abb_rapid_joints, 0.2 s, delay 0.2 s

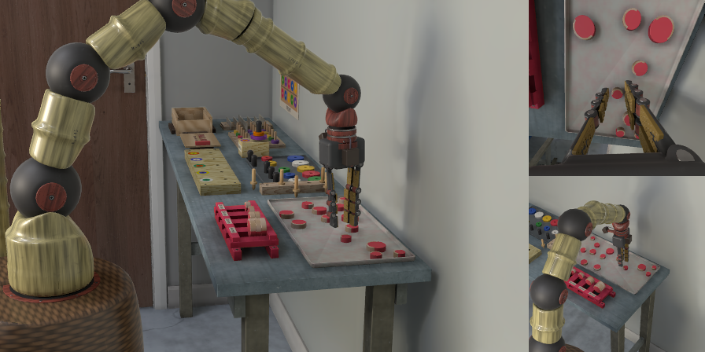R joints 5 18 27 78 -2 55 90, 669 -60 57, 3 -3 -100, 100 -7 3, 30. Torso joints 81. Base. Camera -275 -1408 600, 47 84 -27, 88 -48 1
MoveAbsJ [4.7,18.3,27.5,77.6,-1.9,54.6,90.2], vmax, fine, tool0;
g_MoveTo 30.1;
Set_torso [80.9];
Set_base [0.0,0.0,0.0];

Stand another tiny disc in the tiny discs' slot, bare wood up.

MoveAbsJ [5.6,20.7,26.8,75.6,-0.1,56.8,97.8], vmax, fine, tool0;
Set_base [-0.1,0.0,0.0];
